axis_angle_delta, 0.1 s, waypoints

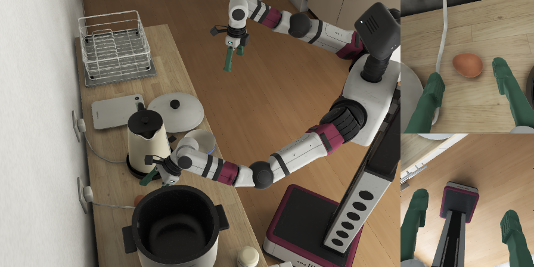R 526 37 255, 0 0 -100, 0 -100 0, 100. L 561 594 66, 42 55 -72, 79 -61 0, 68. Camera 77 1122 1126, 32 -59 -74, -87 -49 1

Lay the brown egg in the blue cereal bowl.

right position: 0.0 0.0 0.0
left position: 1.4 1.6 -3.2; rotation: -0.54 0.46 -0.70 1.1; gripper: 6.1
